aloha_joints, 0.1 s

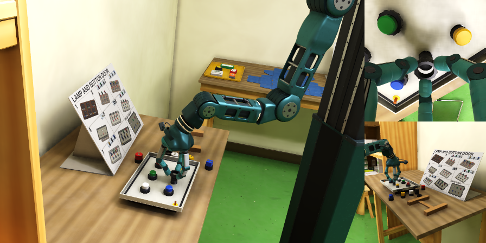R joints 0 8 91 -9 -60 -166, 496 -13 72, 0 0 -100, -98 21 0, 26, tips 0 -20 152, 19 11 152, -19 11 152. Torso joints 843. Base. Camera 826 911 696, -31 -85 -42, -95 30 9
[-0.004, 0.141, 1.592, -0.153, -1.049, -2.901, 0.18, 0.000, -0.020, 0.152, 0.019, 0.011, 0.152, -0.019, 0.011, 0.152, 0.843, 0.000, 0.000, 0.000]

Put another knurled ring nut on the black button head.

[-0.005, 0.144, 1.553, -0.158, -1.014, -2.892, 0.08, 0.000, -0.013, 0.148, 0.008, 0.005, 0.147, -0.008, 0.005, 0.147, 0.844, 0.000, 0.000, 0.000]
